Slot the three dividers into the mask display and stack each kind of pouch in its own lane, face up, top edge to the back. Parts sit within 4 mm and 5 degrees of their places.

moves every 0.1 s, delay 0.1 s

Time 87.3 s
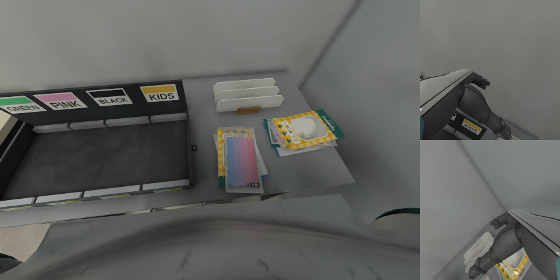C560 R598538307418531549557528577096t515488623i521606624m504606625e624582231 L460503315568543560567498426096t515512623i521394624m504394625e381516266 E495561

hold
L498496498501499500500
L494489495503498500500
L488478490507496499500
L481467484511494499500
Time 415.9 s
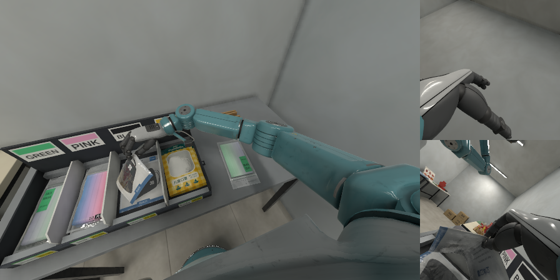C548 R436600319439571465438430465000t515540625i521554624m505551622e544579319 L418456241518475595596524489096t515512623i521394624m504394625e376513209 E480548

R502510500499502508500
R503512501499503510500
R503513501
R502511501501501501500
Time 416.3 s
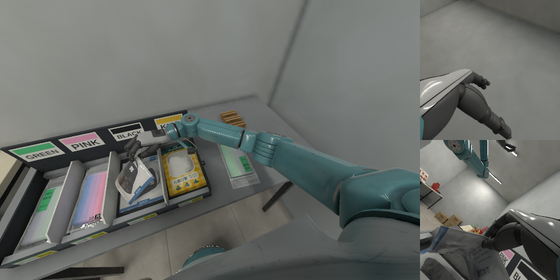C548 R437604319431564465445423468000t515540625i521554624m505551622e545585316 L418456241518475595596524489096t515512623i521394624m504394625e376513209 E480548

R500510500502501497500
R500510500503500494500
R500509500503500492500
R501509500503500491500
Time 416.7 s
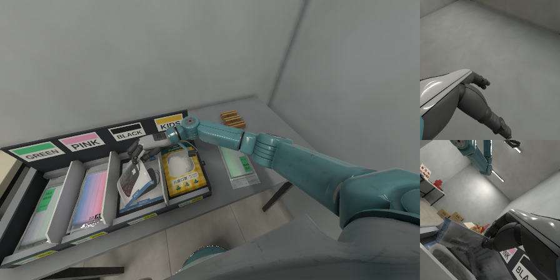C548 R437608319435569468441427466000t515540625i521554624m505551622e545586315 L418456241518475595596524489096t515512623i521394624m504394625e376513209 E480548

R500509500503500490500
R499508500504500489500
R498507500504500489500
R498507499504500489500
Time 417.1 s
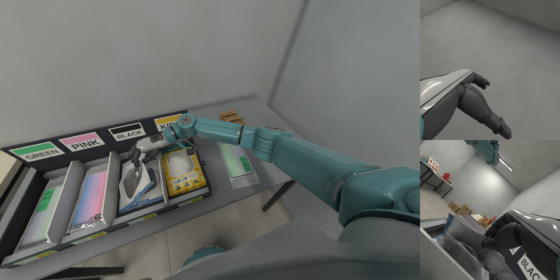C548 R438613319447581473429441462000t515540625i521554624m505551622e544580319 L418456241518475595596524489096t515512623i521394624m504394625e376513209 E480548

R498506499504500491500
R499504499503500493500
hold
hold
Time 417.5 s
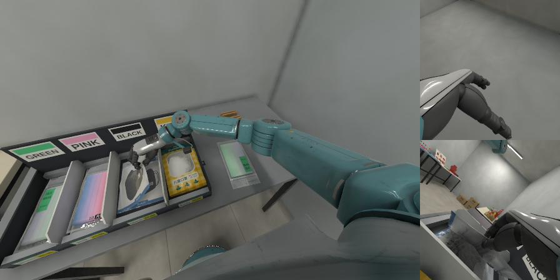C548 R437615319456587476423450460000t515540625i521554624m505551622e542576320 L418456241518475595596524489096t515512623i521394624m504394625e376513209 E480548

R500500501
hold
hold
hold
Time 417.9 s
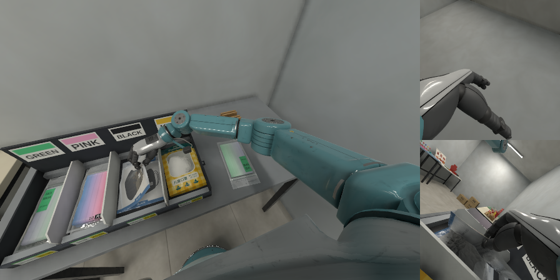C548 R437615319456587476423450460000t515540625i521554624m505551622e542576320 L418456241518475595596524489096t515512623i521394624m504394625e376513209 E480548

Rt500502498i500501501m499504503
Rt500492498i500508501m499511503
Rt500484498i500515501m499518503
Rt500479499i500518500m500517501
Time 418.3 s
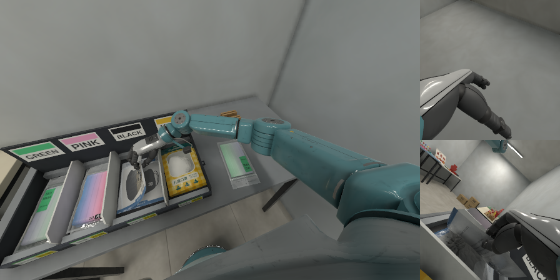C548 R437615319456587476423450460013t515534624i521561625m504562625e542576320 L418456241518475595596524489096t515512623i521394624m504394625e376513209 E480548

Rt500487500i500511500m500510500
Rt500495501i500504500
Rt500500501
Ri500499500
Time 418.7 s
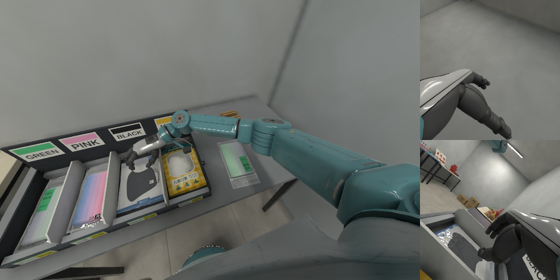C548 R437615319456587476423450460036t515521624i521572625m504572625e542576320 L418456241518475595596524489096t515512623i521394624m504394625e376513209 E480548

Rm500499500
R502500501
R505499501
R507498502
R508498503
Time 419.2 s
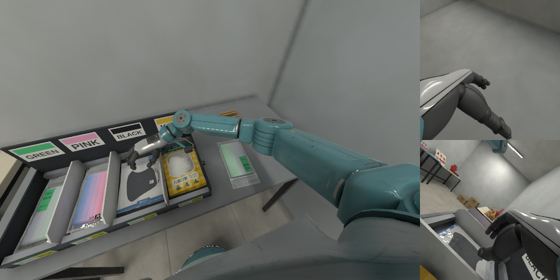C548 R439615320456587476423450460034t515522625i521571625m504571625e543576320 L418456241518475595596524489096t515512623i521394624m504394625e376513209 E480548

R508498503
R507499503
R507498502
R506497502
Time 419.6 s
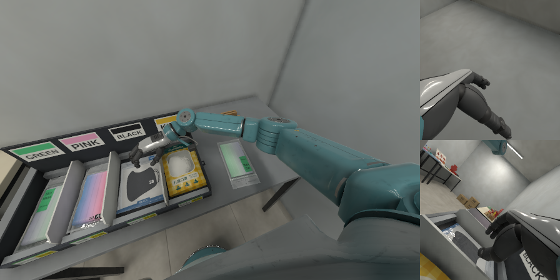C548 R442614321456587476423450460034t515522625i521571625m504571625e547576321 L418456241518475595596524489096t515512623i521394624m504394625e376513209 E480548

R504497501
hold
R500500500
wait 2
R500496500t500497500i500503500m500504500
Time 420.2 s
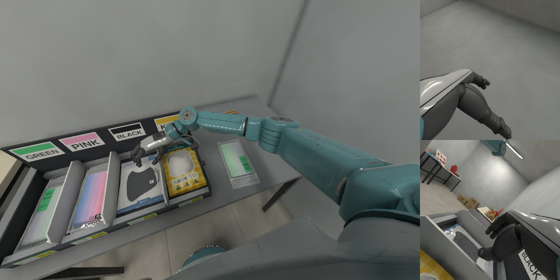C548 R443613321456587476423450460034t515522625i521571625m504571625e548576321 L418456241518475595596524489096t515512623i521394624m504394625e376513209 E480548

R500491500500500499500t500491500i500509500m500509500
R497488499501501497500t500486500i500514500m500514500
R493488497503502494500t500483500i500517500m500516500
R488492495505503489500t500482500i500517500m500517500
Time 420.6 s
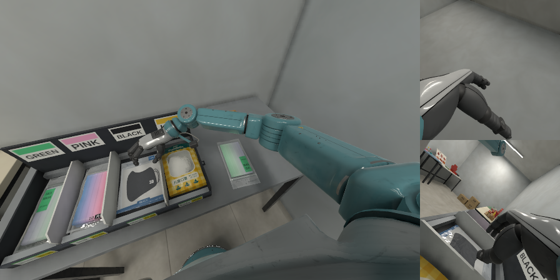C548 R443610321458588477422452460051t515514625i521580625m504580625e548573323 L418456241518475595596524489096t515512623i521394624m504394625e376513209 E480548

R485497494506503485500t500487500i500513500m500513500e478466507
R483500493507504484500
R482501494508504484500
R482501493508504484500
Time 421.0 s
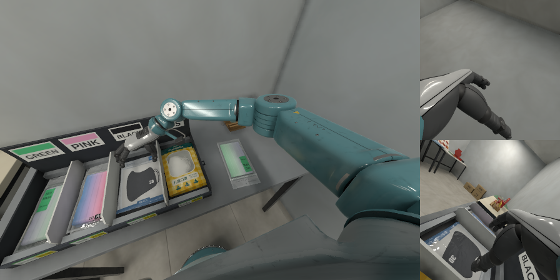C548 R438608319475596487413472460086t515496625i521598626m504597626e539560325 L418456241517475595596524489096t515512623i521394624m504394625e376513209 E480548

R483501494507505484500
R487501495506504487500
R491501497504502492500
R496500498502501496500
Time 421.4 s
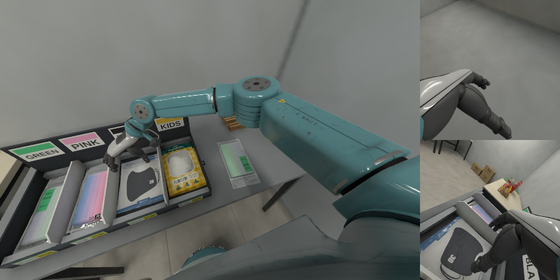C548 R432609317497600498407496464088t515496625i521599626m504598625e525550321 L418456241517475595596524489096t515512623i521394624m504394625e376513209 E480548

hold
R500500500
hold
hold
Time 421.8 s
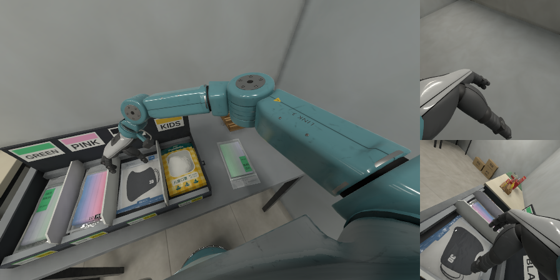C548 R431609316500600500406500465088t515496625i521599626m504598625e522548320 L418456241518475595596524489096t515512623i521394624m504394625e376513209 E480548

hold
R500506499500500499500t500494499i500505500m500507500e499508499
R501514498501500498500t500488497i500511497m500512498e498516498
R501523498501500498500t500489496i500511496m500512497e498522496
R501528499501500498500t500492497e497527494
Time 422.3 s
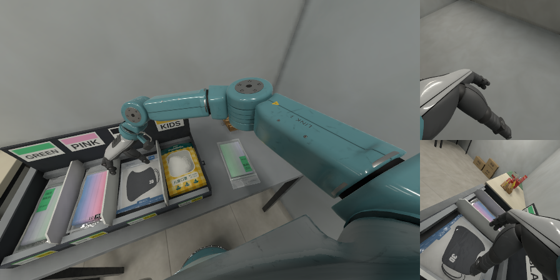C548 R431612316502600500406502465096t515490624i521604625m504604625e522552320 L418456241518475595596524489096t515512623i521394624m504394625e376513209 E480548

R501532499501500498500t500496498e497528492
R501532499t500499499
R500525500
R500517500
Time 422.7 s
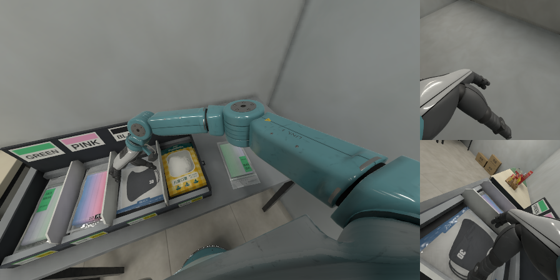C548 R431625316504600501406504465096t515483621i522611622m504611623e520563317 L418456241518475595596524489096t515512623i521394624m504394625e376513209 E480548

R500509500
hold
hold
hold
